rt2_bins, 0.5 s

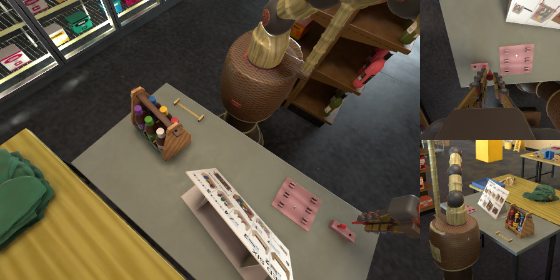R 453 616 217, 0 2 -100, -5 -100 -2, 15. Base. Camera 795 222 812, -39 -22 -89, -60 79 6

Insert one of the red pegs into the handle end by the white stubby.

0 144 41 160 128 128 123 255 128 128 128
